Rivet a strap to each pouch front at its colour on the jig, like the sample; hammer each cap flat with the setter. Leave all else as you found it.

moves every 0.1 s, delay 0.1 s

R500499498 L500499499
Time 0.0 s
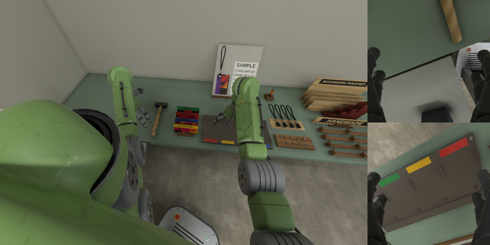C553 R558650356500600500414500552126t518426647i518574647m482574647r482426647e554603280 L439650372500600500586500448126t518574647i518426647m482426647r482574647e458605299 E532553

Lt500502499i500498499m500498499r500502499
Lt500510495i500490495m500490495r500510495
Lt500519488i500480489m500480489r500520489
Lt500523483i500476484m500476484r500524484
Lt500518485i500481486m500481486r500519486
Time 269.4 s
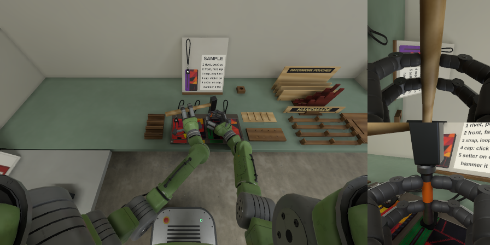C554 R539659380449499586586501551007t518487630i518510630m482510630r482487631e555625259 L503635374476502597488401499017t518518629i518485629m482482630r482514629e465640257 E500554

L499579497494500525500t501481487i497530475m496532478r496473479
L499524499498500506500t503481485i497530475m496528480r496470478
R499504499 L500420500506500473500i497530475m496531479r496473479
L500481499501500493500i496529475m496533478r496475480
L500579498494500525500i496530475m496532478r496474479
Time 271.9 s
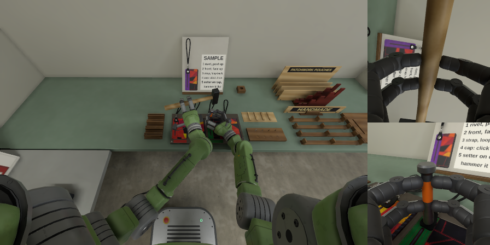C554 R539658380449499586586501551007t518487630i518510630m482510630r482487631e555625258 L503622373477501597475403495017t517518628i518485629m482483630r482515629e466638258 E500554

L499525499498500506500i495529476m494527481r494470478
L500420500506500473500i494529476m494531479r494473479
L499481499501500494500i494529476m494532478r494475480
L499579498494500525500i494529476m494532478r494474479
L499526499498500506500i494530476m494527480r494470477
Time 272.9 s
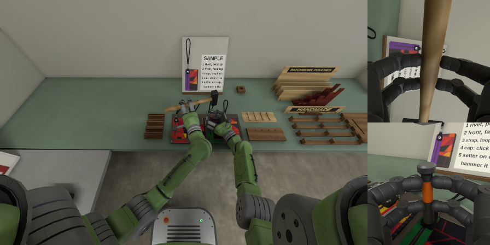C554 R539658380449499586586501551007t518487630i518510630m482510630r482487631e555625259 L503638374476502597493400501017t517518628i518485629m482483629r482515629e465640257 E500554

L499481499501500494500i494529476m494532478r494474480
L499582498493500526500i494529476m494532478r494473479
L499540499497501511500i494530476m494527481r494470478
L500429500506501476500i494530476m494530479r494472479
L499405498507500468500i494529476m494531478r494473479
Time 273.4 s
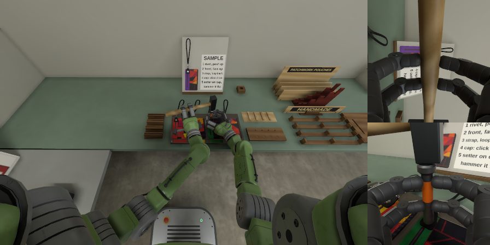C554 R539658380449499586586501551007t518487630i518510630m482510630r482487631e555625259 L503636374476501597491400499017t517518628i518485629m482483630r482515629e465640257 E500554

L499427497505500475500i494529476m494532477r494474479
L499464499503500486500i494529476m494531478r494473478
Li494529476m494531478r494473478
L499499500i494529476m494531478r494473478
Li494529476m494531478r494473478
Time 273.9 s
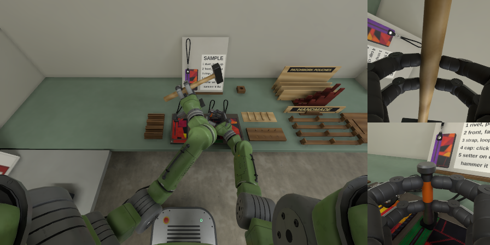C554 R539658380449499586586501551007t518487630i518510630m482510630r482487631e555625259 L503606373477502597457410492017t517518628i518485629m482483630r482515629e469636261 E500554

L500501498500500500500i494529476m494531478r494473478
L501512498499500503500i494529476m494531478r494473478
L501533498497501510500i494529476m494531478r494473478
L501588499493501528500i494529476m494531478r494473478
L500619499491500538500i494529476m494531478r494473478
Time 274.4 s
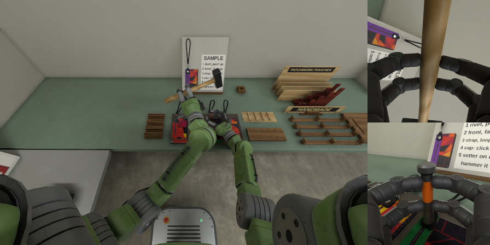C554 R539658380449499586586501551007t518487630i518510630m482510630r482487631e555625259 L503613373477502597465407494017t517518628i518485629m482483630r482515629e467637259 E500554

L499525498498500507500t503481487i494529476m494530478r494472478
L500418499507501472500i494530476m494529479r494471478
L500480499501500493500i494529476m494532477r494474479
L499578498494500525500t503481486i494529476m494531478r494473479
Ri501486491m501485489 L499525499498500506500i494530476m493527480r494470477
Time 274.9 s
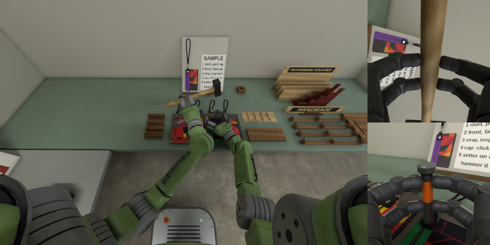C554 R539658380449499586586501551007t518487630i518510630m482510630r482487631e555625259 L504625373477502597479402497017t516518628i518485629m482486629r482518629e466639258 E500554

L500420500506500473500i494530476m493529479r494471478
L500481499501500494500i494529477m493532478r493474479
L499578498494500525500t502481487i494529476m493531478r493473479
L498525499498500506500i494530476m493527480r494470477
L500419500506501473500i494529476m493529479r494471478
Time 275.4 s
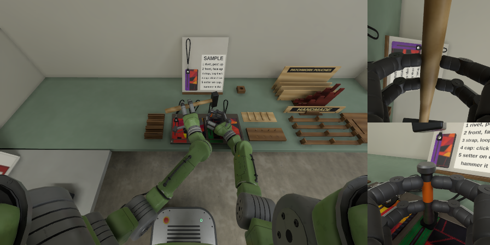C554 R539658380449499586586501551007t518487630i518510630m482510630r482487631e555625259 L503639373476502597494400501017t517518628i518485629m482485629r482516629e465640257 E500554

L500481499501500494500i494529476m493532477r493474479
L499579498494500525500t502481488i494529476m493531477r493473478
L499526499498500506500i494530476m493527480r494469477
L500420500507500473500i494530476m493529479r493472478
L500482498501500494500t503481486i494529476m493532478r493474479
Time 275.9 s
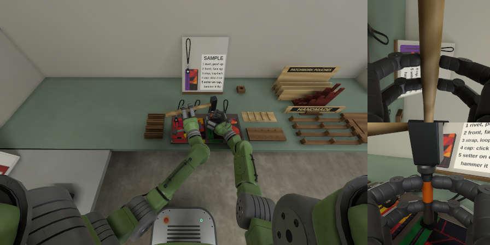C554 R539658380449499586586501551007t518487630i518510630m482510630r482487631e555625259 L503635373477502597489401499017t517518629i518485629m482482630r482514629e465640257 E500554

L499580497493500526500i494529476m493532478r493473479
L498526499498500507500t503481486i494530476m493528480r493470478
L500420501507501473500i494530476m493529479r493472478
L500482499501500494500i493528476m493532477r493474479
L499580497493500525500i493529476m493531477r493473478
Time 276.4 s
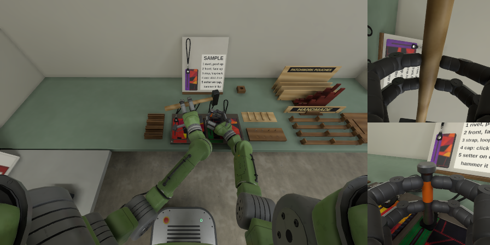C554 R539658380449499586586501551007t518487630i518510630m482510630r482487630e555625258 L504623373477501597476403496017t517518628i518485629m482483630r482515629e466638257 E500554

L499526498498500506500t502481487i494530476m493527480r493470477
L500420500506500474500i493529476m493529479r493472478
L500482499501500494500i493529476m493532478r493474479
L499579498494500525500t502481488i493529476m493531478r493473479
L498525499498500507500i494530476m493527480r493470477
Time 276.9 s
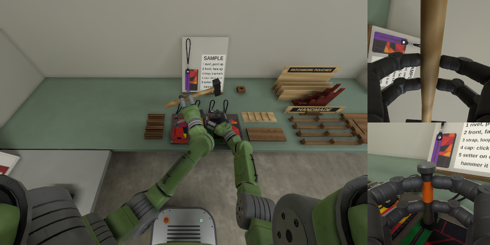C554 R539658380449499586586501551007t518487630i518510630m482511630r482487631e555625259 L504625373477502597479402497017t517518628i518485629m482486629r482518629e466638258 E500554

L500421500506500474500i493529476m493529479r493472478
L500482499501500494500t502480486i493529476m493532477r493474479
L499580498493500525500i493529476m493531478r493473479
L498526498498500506500i493530476m493527480r493470478
L500420500507501473500t502481488i493530476m493529479r493472478
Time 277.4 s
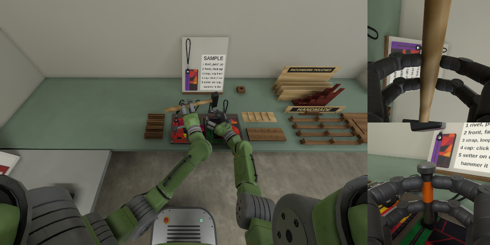C554 R539658380449499586586501551007t518487630i518510630m482511630r482487631e555625259 L503639373476503597494400501017t517518628i518485629m482485629r482516629e465640257 E500554

L500481499501500494500i493529476m493532478r493474479
L499579498493500525500i493530476m493531478r493473479
L499526498498500506500t502482486i493530475m493528480r493470477
L500421500507500473500t503481486i493530475m493530479r493472478
L499482499501500494500i493529476m493532478r493474479
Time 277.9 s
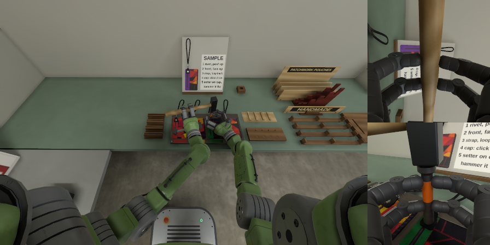C554 R539658380449499586586501551007t518487630i518510630m482510629r482487631e555625258 L503629373477502597482402498017t517518628i518485629m482482629r482514629e466638258 E500554

L499579498493500526500t502481487i493529475m493531477r493473478
L499526498498500507500i493530475m493527479r493470477
L500421500507501473500i493530476m493529479r493472478
L499482499501500494500i493529476m493532478r493474479
L499579498493500525500i493529476m493531478r493473479
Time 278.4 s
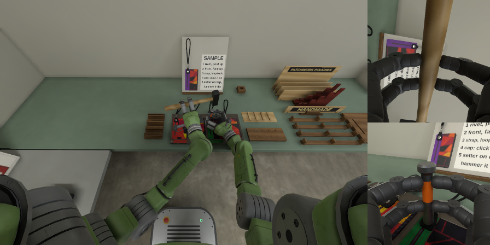C554 R539658380449499586586501551007t518487630i518510630m482510629r482487631e555625258 L504623373477501597476403496017t517518628i518485629m482483629r482515629e466638257 E500554

L499525499498500506500i493530475m493527480r493470477
L500421500507500474500i493530476m493529479r493472478
L499482498501500494500i493529476m493532478r493474479
L499582497493500526500i493529476m493531478r493473479
L499539499497500511500i493530475m493527480r493470477
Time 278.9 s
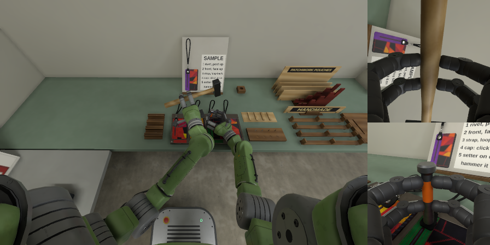C554 R539658380449499586586501551007t518487630i518510630m482511630r482487631e555625259 L504625373477502597479402497017t517518628i518485629m482486629r482518629e466638258 E500554

L500430500506500476500i493530475m493529479r493472478
L499405498506500468500i493529476m493530479r493473479
L499427497505501475500i493529476m493531478r493473479
L499464499503500487500i493529476m493530479r493473479
L499487500i493529476m492530479r493473479
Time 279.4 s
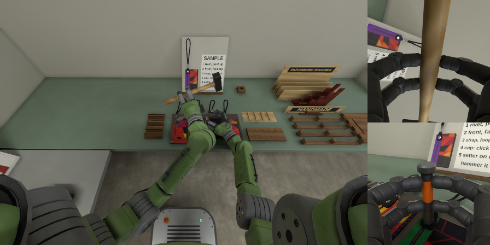C554 R539658380449499586586501551007t518487630i518510630m482511630r482487631e555625259 L503610373478503597461408494017t517518628i518485629m482484629r482515629e468636260 E500554

Li493529476m492530479r493473479
Li493529476m492530479r493473479e500505500
Li493529476m492530479r493473479
Li493529476m492530479r493473479
L500500500i493529476m492530479r493473479
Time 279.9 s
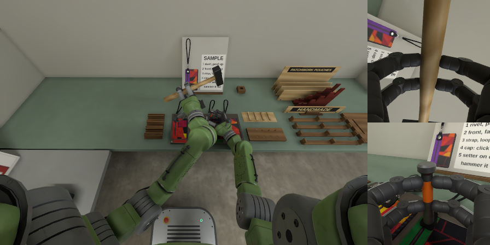C554 R539658380449499586586501551007t518487630i518510630m482511630r482487631e555625259 L503607373477502597459409493017t517518628i518485629m482484629r482515629e469636261 E500554

L500509500499501501500i493529476m492530479r493473479
L501528501498501507500i493529476m492530479r493473479
Ri501486490m501485490r501516491 L501584501494500526500i493529476m492530479r493473479
L500617500491500537500i493529476m492530479r493473479
L499525499498500507500i493529476m492530479r493472478
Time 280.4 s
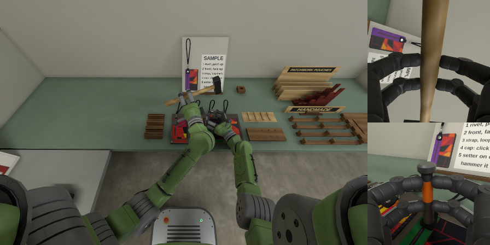C554 R539658380449499586586501551007t518487630i518510630m482511630r482487631e555625259 L504624374477503597477403497017t517518628i518485629m482484629r482516629e466639258 E500554

L500419499506500472500i493530476m492530479r493472478
L500480498501500493500i493529476m492532478r493474479
L499578498493500525500i493529476m493531478r493473479
L499524499498501506500i493530476m492527480r493470478
L500419500507501473500i493530475m492530478r493472478
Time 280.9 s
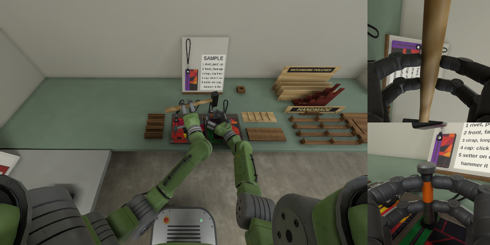C554 R539658380449499586586501551008t518487630i518510630m482511630r482487631e555625259 L504639374476504597492400502017t517518628i518485629m482484629r482516629e465640257 E500554

L499481498501500493500i493529476m493532477r493474479
L499579498493500525500i493529476m493531478r493473479
L499525499498500506500i493530475m492527479r493470477
L500420500507500473500i493529475m492530478r493472478
L500481499501500494500i493529476m493532478r493474479
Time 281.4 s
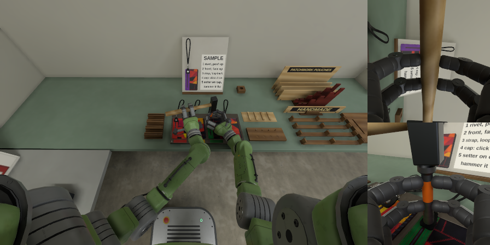C554 R539658380449499586586501551008t518487630i518510630m482511630r482487630e555625259 L504635373477503597488401500017t517518628i518485629m482482629r482514629e465640257 E500554

L499579498493500525500i493529476m493531478r493473479
L498525499498500506500i493530476m492527480r493470478
L500420500507500473500i493530475m492530478r493472478
L500482498501500494500i493529476m493532478r493474479
L499579497493500525500i493529476m493531478r493474479
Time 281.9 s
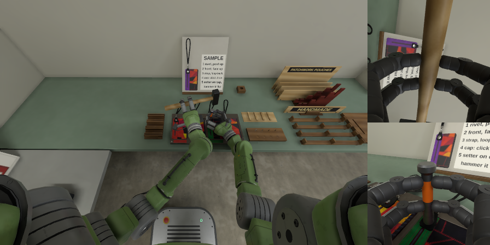C554 R539658380449499586586501551008t518487630i518510630m482510629r482487630e555625258 L504622373478502597474403496017t517518628i518485629m482483629r482514629e466638258 E500554

L498525499498500506500i493530476m492527480r493470478
L500420500507500473500i493530475m492530478r493473478
L500482499501500494500i493529475m493532477r493474479
L500580498493500525500i493529476m493531478r493474479
L499526499498500506500i493530475m492527480r493470478
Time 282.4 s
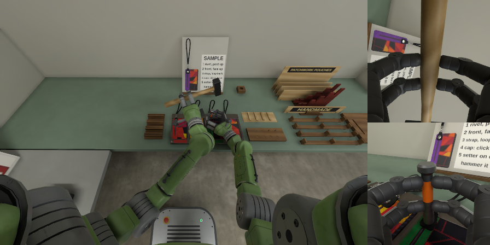C554 R539658380449499586586501551008t518487630i518510630m482511630r482488630e555625259 L504624374477503597477403497017t517518628i518485629m482486628r482518629e466638258 E500554

L499421500507501473500i493529476m492530479r493473479
L499482498501500494500i493529476m493532478r493474480
L499580497493500526500i493529476m493531478r493473479
L499525499498500506500i493530475m492527480r493470478
L500421500507500473500i493530475m492530478r493473478
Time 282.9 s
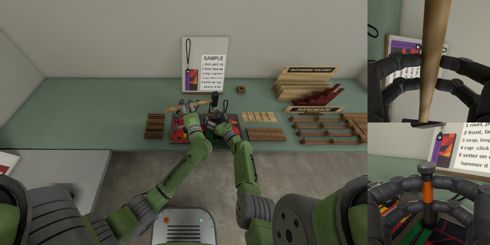C554 R539658380449499586586501551008t518487630i518510630m482511630r482487630e555625259 L504639374477504597492400502017t517518628i518485629m482484629r482515629e465640257 E500554

L500482499501500494500i493529475m493532477r493475479
Ri501485491m501485491r501516492 L499580498493500525500i493529476m493531478r493474479
L498526499498500506500i493530475m492527480r493470478
L500421500507501473500i493529476m492530479r493473479
L500481498501500494500i493529476m492532478r493474480
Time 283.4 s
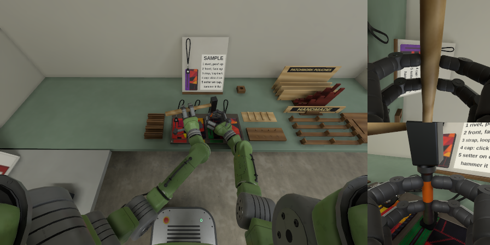C554 R539658380449499586586501551007t518487630i518510630m482510630r482487630e555625259 L504635374477503597488401500017t517518628i518485629m482482629r482514628e465640257 E500554

L499579497493500525500i493529475m493531478r493474479
L499526499498500506500i493530475m492527480r493470478
L500420500507500473500i493529476m492530479r493473479
L499481499501500494500i493529476m492532478r493474480
L499580498493500525500i493529476m493531478r493473479
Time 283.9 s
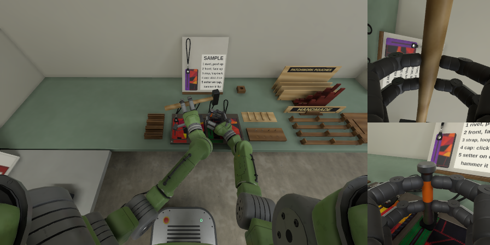C554 R539658380449499586586501551007t518487630i518510630m482510630r482487631e555625258 L504622373477502597474403496017t517518628i518485629m482483629r482515629e466638258 E500554

L499526499498500506500i493530476m492527480r493470478
L500420500507501473500i493530475m492530478r493472478
L499482498501500494500i493529475m492532477r492474479
L499580497493500525500i493529476m493531478r493474479
L499525499498500506500i493530475m492527480r493470477
